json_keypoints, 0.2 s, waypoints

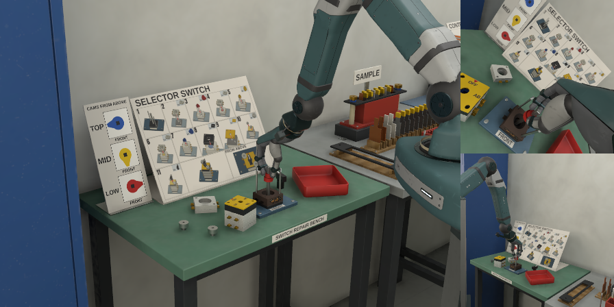R 327 -428 103, 0 0 -100, 51 -86 0, 12, tips 15 33 124, 24 60 125, 7 60 125. Base. Camera 698 1120 757, -16 -92 -36, -99 17 0
{"arm": {"points": [327.3, -427.6, 222.7, 319.4, -414.4, 102.6, 335.4, -441.6, 102.7], "thumb": [15.1, 33.3, 124.1], "index": [23.8, 59.7, 125.0], "middle": [6.8, 59.9, 124.7]}, "base": [0.0, 0.0, 0.000]}

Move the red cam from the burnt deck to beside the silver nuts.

{"arm": {"points": [327.4, -428.2, 237.0, 322.3, -420.0, 117.0, 332.4, -437.2, 117.1], "thumb": [15.8, 38.7, 122.6], "index": [22.8, 57.3, 124.4], "middle": [6.5, 57.9, 123.9]}, "base": [0.1, 0.0, 0.001]}
